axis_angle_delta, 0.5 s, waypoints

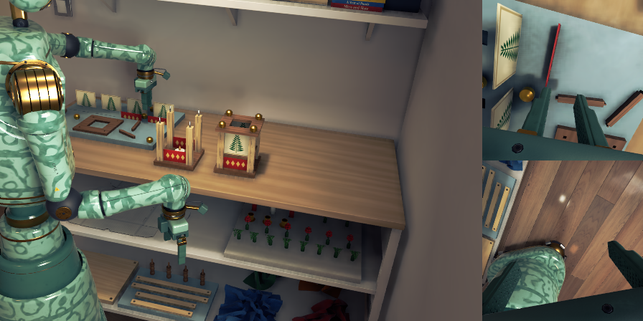R 371 -297 721, 0 0 -100, 0 -100 0, 110. L 519 427 888, 1 -1 -100, -65 -76 0, 30. Base. Camera -17 -1366 1625, 43 77 -47, 89 -46 6

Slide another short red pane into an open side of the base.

right position: 0.0 0.0 0.0
left position: -5.1 7.7 -2.2; rotation: 0.58 0.10 -0.81 0.8
base: 0.0 0.0 0.0
